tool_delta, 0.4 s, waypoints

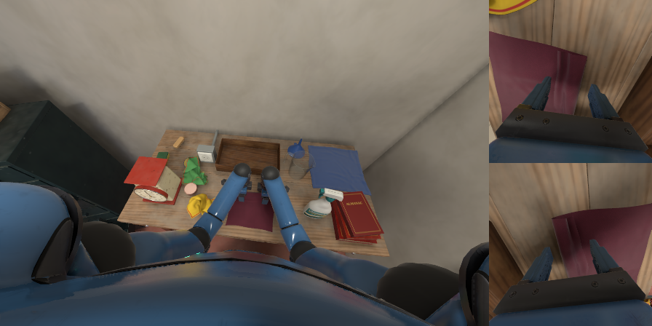R 110 828 346, 0 100 0, -12 0 -99, 72. L -10 828 360, 0 100 -1, 13 1 99, 72. Base. Camera 870, 0 83 56, 100 0 0

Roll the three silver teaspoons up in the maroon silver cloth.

R500500508 L500500509
